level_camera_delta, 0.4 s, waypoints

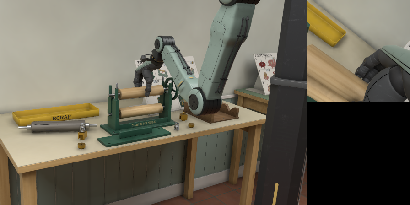R -28 394 1600, 0 100 0, -54 0 84, 39, tips 20 26 148, 31 84 150, 8 84 150, -13 52 68. Base. Camera 558, 1 27 96, 100 -5 0

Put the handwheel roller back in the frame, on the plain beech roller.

R500528499500500500485t503537489i498481495m499480493r500500500 B500500500
